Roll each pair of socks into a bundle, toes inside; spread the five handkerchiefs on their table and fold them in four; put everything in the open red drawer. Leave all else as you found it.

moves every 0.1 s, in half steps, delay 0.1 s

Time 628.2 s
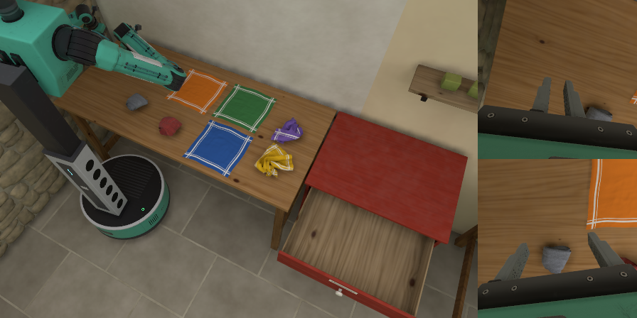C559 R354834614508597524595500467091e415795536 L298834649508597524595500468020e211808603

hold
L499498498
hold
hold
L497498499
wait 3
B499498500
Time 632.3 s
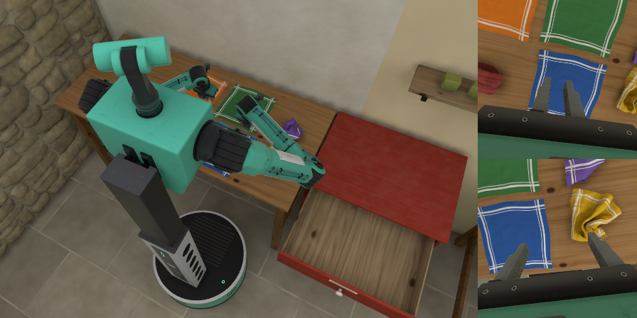C559 R509834493511597523590500457091e560795408 L457834534511597523590500457020e365808498

B484446495
B485449495
B486453495
B488457496
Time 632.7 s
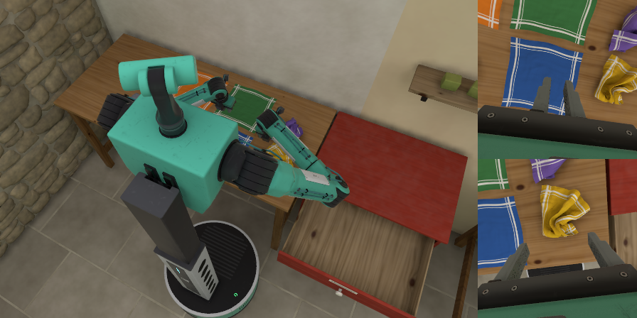C559 R529834474511597523590500456091e579795389 L478834517511597523590500456020e385808482

B489461497
B490464497
B491469497
B492473498
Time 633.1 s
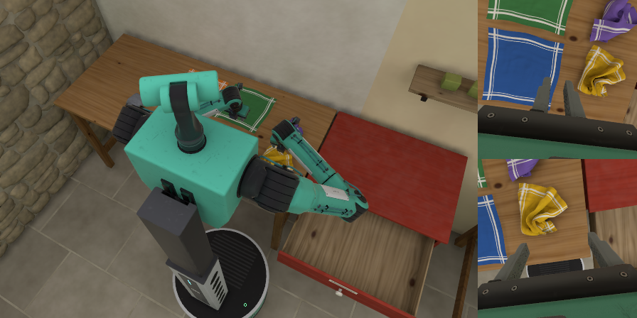C559 R544834461512597523589500455091e593795375 L493834504511597523589500455020e400808471

B493478498
B495483498
B497488499
B498492499
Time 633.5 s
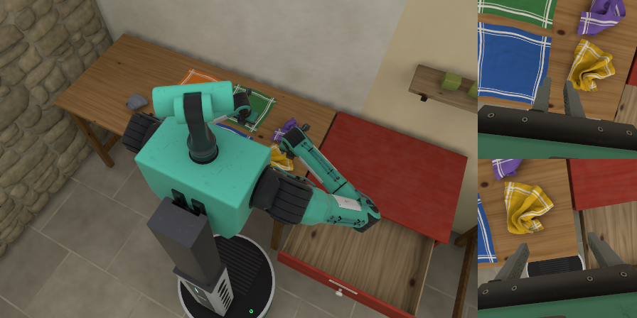C559 R552834453512597523589500454091e600795367 L501833496512597523589500454020e408808464

hold
hold
hold
hold
